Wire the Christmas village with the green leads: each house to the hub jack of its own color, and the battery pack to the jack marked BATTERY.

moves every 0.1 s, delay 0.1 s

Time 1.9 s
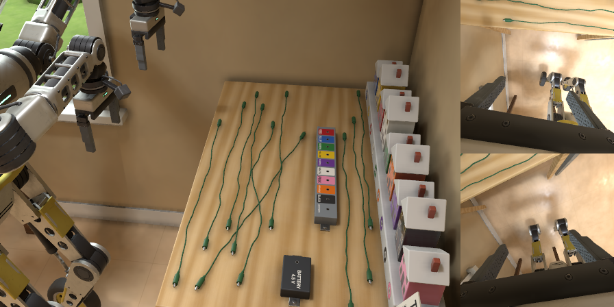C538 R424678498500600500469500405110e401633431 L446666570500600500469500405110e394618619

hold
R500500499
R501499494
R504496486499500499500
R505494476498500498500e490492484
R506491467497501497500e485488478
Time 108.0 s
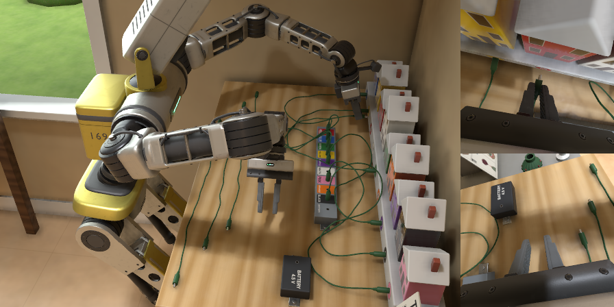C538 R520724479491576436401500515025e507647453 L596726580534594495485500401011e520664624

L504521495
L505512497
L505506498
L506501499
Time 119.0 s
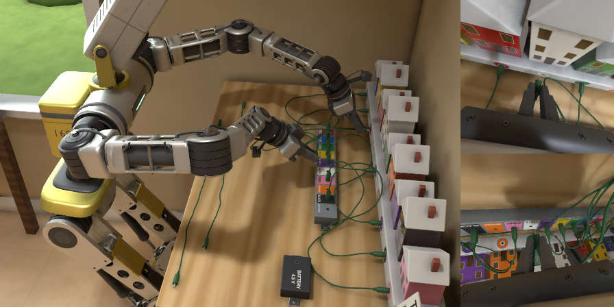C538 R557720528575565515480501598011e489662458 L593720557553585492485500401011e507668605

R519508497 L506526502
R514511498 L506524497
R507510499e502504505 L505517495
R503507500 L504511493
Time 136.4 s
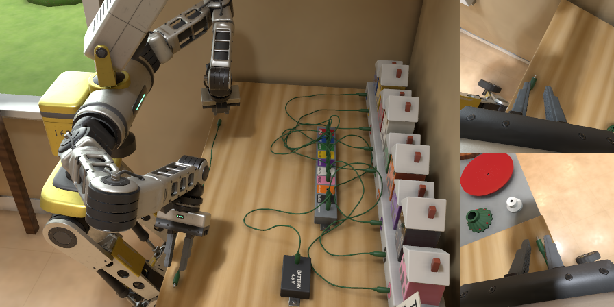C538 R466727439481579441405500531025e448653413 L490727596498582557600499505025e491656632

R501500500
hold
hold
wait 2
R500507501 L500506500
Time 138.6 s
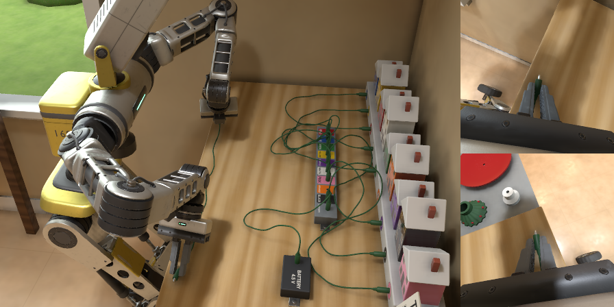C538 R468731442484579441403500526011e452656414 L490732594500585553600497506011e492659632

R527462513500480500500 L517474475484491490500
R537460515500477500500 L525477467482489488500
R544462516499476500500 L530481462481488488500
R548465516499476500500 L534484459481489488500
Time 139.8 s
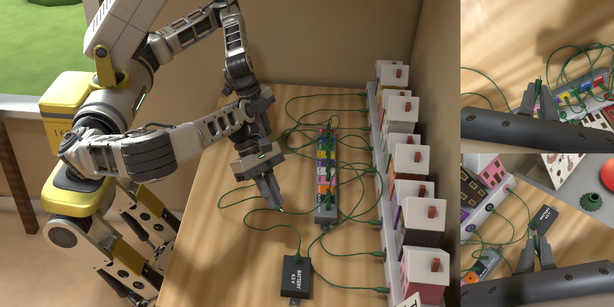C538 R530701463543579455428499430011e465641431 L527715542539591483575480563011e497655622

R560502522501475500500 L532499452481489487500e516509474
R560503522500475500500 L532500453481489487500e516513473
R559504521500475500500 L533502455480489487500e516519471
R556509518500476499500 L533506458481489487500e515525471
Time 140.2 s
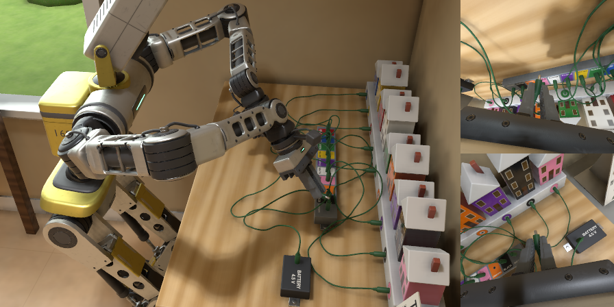C538 R556702472555579473458499409011e474646437 L540714522558575467560489579011e504660611

R552515514501477499500 L532510463482490488500e513530473
R540518508501482500500 L526512474485492490500e508527482
R526516503500488500500 L518511485490495493500e505523487
R512510501500494499500 L509508493495497496500e502513496
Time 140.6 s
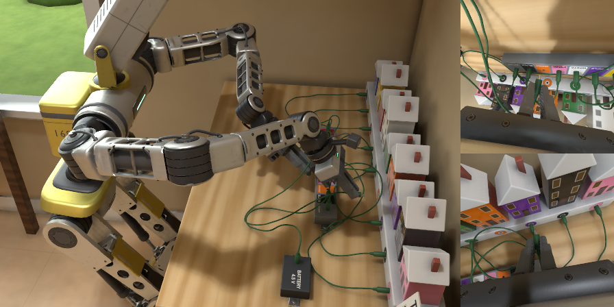C538 R573708475560579489483499401011e480654442 L551718510571559461549499587011e507671602

R504503500500498499500 Le501504497
hold
hold
hold
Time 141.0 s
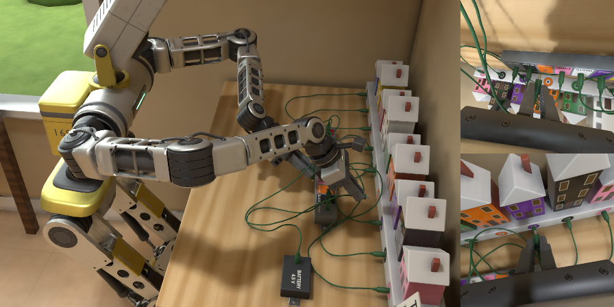C538 R574708475561579490485499401011e480655442 L552719509572557460548500588011e508672601

hold
hold
R500501500
hold
hold
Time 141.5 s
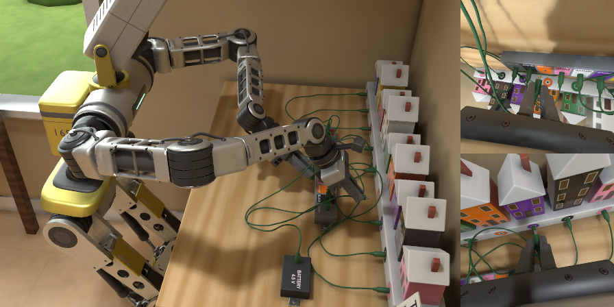C538 R574709475561579490485499401011e481655442 L552719509572557461548500588011e508672601

hold
L505500500
L512501499
L518503497
L522505497
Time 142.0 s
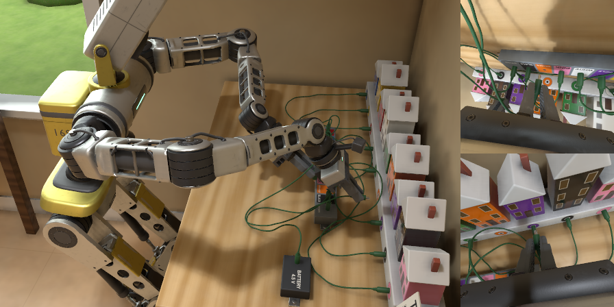C538 R574709475561579490485499401011e481655442 L555720509572557461548500588011e508672600

L519509498
L514512498500500501500
L507510499
L503507500
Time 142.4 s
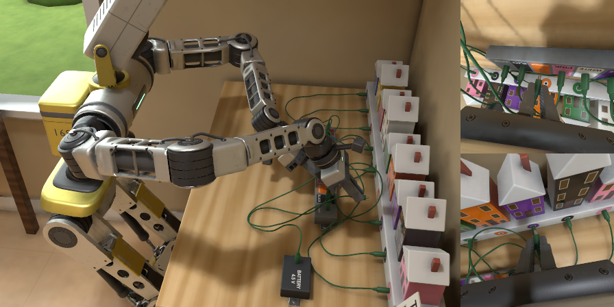C538 R574709475561579490485499401011e481655442 L562724508571558461548500588011e508675598

L500507500
L500508500
L500512500
L500517500e500507498
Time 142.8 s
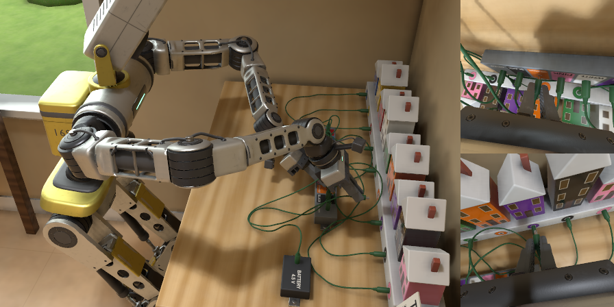C538 R574709475561579490485499401011e481655442 L562726508572557460548500588011e508677598

L500521500e500506498
R501501499 L500522500e500508497
L499520501
L499518501
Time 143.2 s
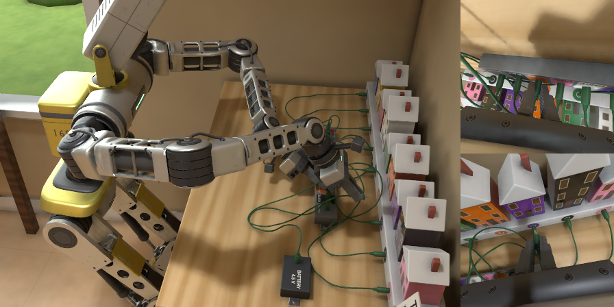C538 R573708475561579490485499401011e480655442 L563728508574554460548500588011e508679598

L499511501
L499505501
L499503500
hold
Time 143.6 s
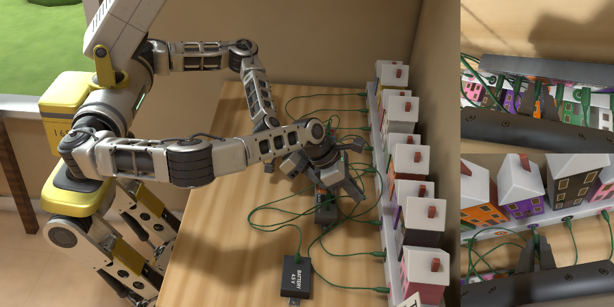C538 R574709475561579490485499401011e480655442 L563728508572556460548500588011e508678598

hold
hold
L499501501
L499499501501500501511
hold
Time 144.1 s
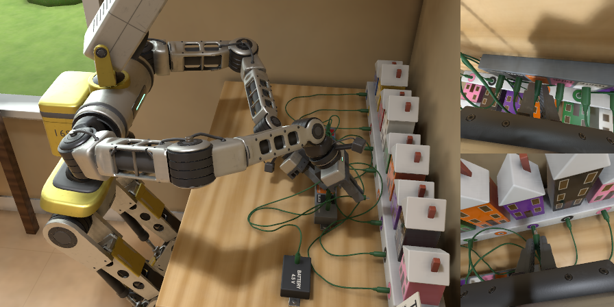C538 R574709475561579490485499401011e480655442 L563728508572557460548500588014e508678597

hold
hold
R500500502 L500499500
R502500509502500500500 L498497501
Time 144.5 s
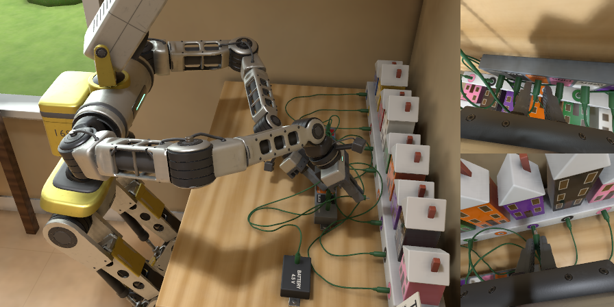C538 R574709475561579490485499401011e481655442 L562728508572558461548500588022e508677597

R505501519504500500500 L494495503
R509502531507500499500 L489490506
R512505539509500499500 L485483508
R514513538510500499500 L483472509e497481513
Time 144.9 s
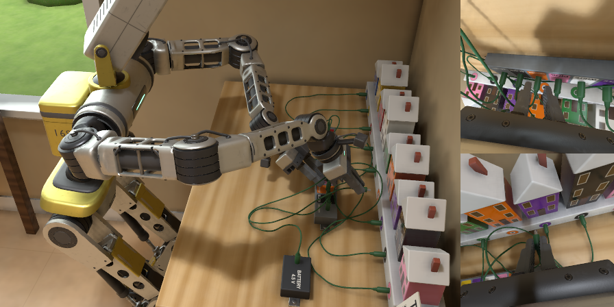C538 R578710487561579497485509402011e485658449 L558723510572558461548500588022e508675601

R515519532509500498500 L482463510e495473516
R512521520507500498500 L485457514
R509518510505500499500 L489460521
R505509504 L494466532
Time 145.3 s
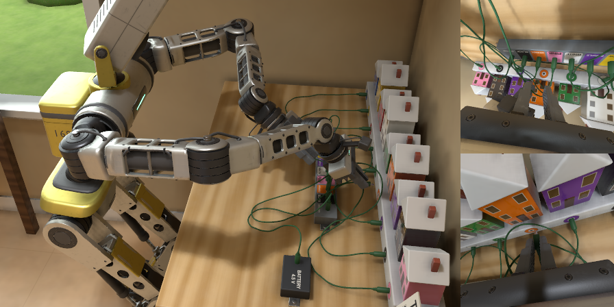C538 R583718496563577506485519403011e488665455 L552707517572558461548500588022e505664609

L497476542e480486542
L499483551e474492549
L500488556500500500538e469498550
R500501499 L501490558e465502548
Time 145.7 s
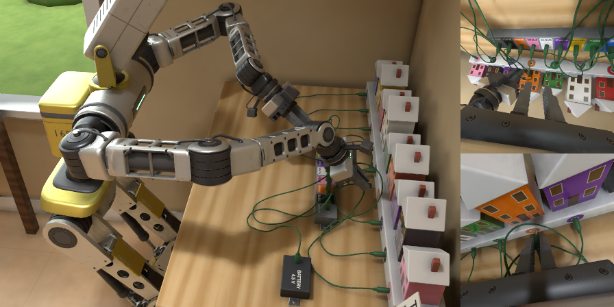C538 R584718497563577506485520403011e489665455 L552698537572558461548500588037e495661629

L501491555e463504544
L501493543e470504531
L501496530
L501498515
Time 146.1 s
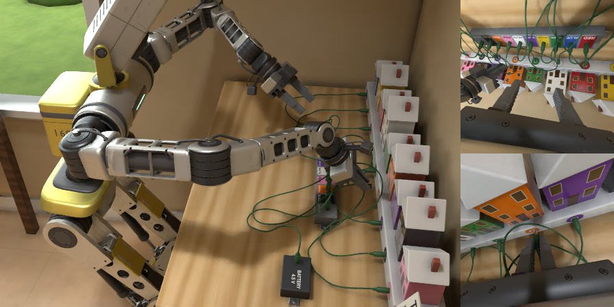C538 R584719497563577506485520403011e489665455 L552695556572558460548500588060e482663643

hold
hold
hold
R500505503
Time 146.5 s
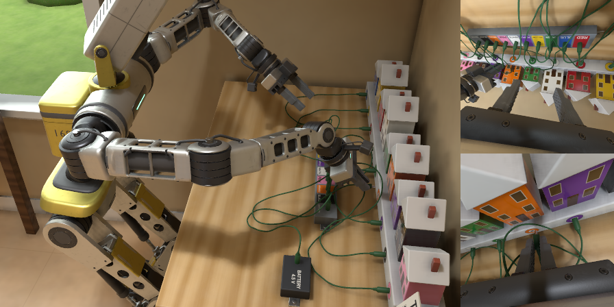C538 R584719497563577506485520403011e489665455 L552695557572558461548500588060e482663644

R501512506
R502520509
R504525511
R506524510
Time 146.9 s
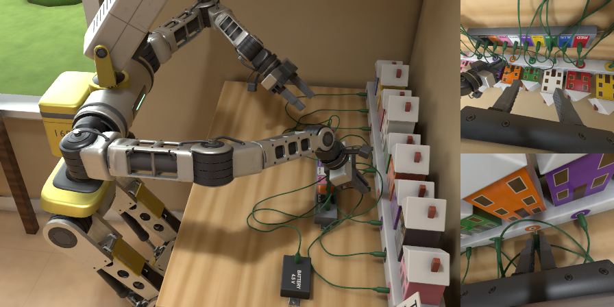C538 R585726500563577506485520403011e490670459 L552695557572558461548500588060e482663644

R508518508
R507510504
R506505501
R507501499
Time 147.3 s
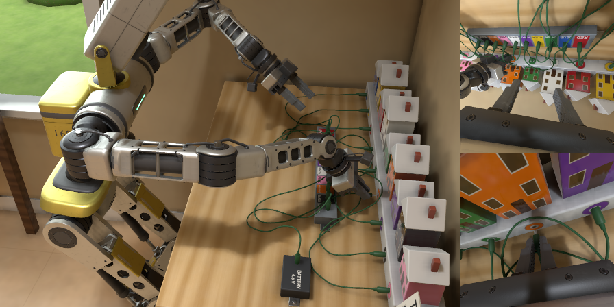C538 R588732502563577506485520403011e491674464 L552695557572558461548500588060e482663644

R508500500
R510500500
R511499498
R512500498
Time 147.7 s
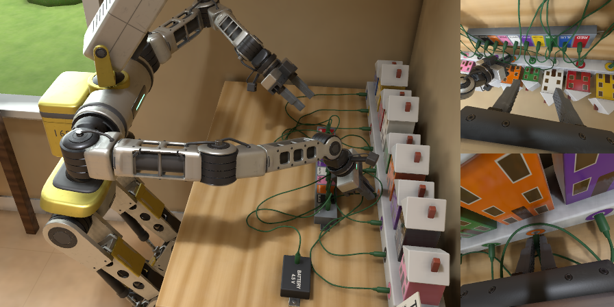C538 R591731502562578506485520403011e492676469 L552695557572558461548500588060e482663644

R512500498
R510500498501500498500
R510500498501500497500
R506500498
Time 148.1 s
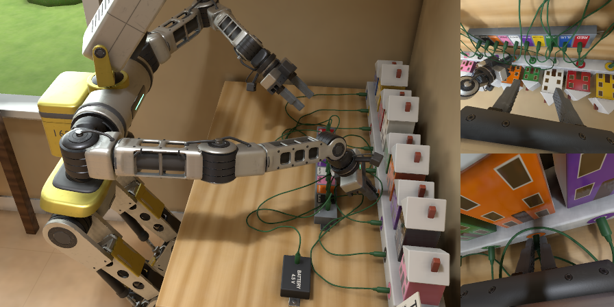C538 R591732502561579507485520403011e492678471 L552695557572558461548500588060e482663644

R503500499
R502500499
hold
hold
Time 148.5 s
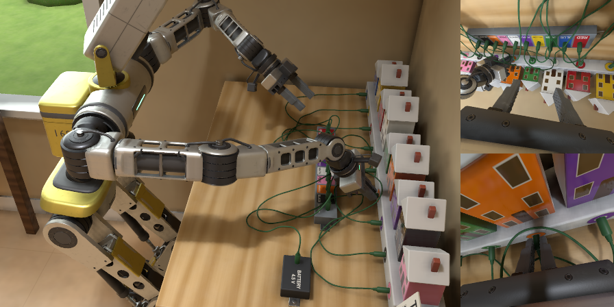C538 R591732502563578507485521403011e492677469 L552695557572558461548500588060e482663644

R501499500
R500500500500500499511
R499499500
hold
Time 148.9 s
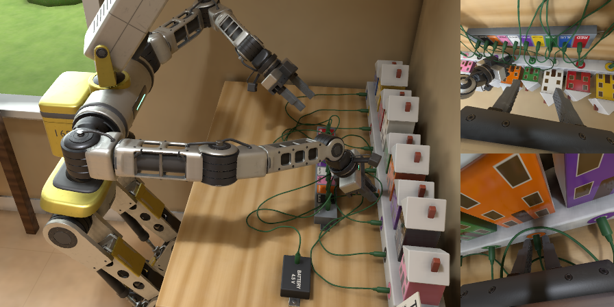C538 R591731502563577507485521403022e492676468 L552695557572558461548500588060e482663644

R500500499
hold
R498498499
R495494499
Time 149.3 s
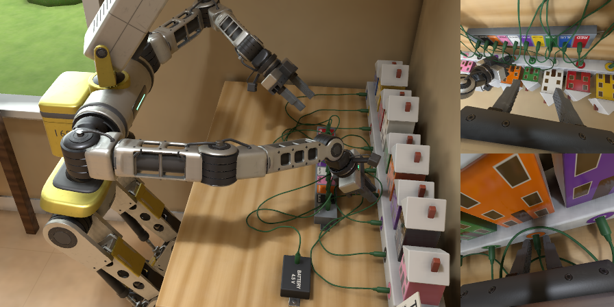C538 R591731502563577507485521403022e492676467 L552695557572558461548500588060e482663644

R490486499
R486478499
R482465498
R479455499
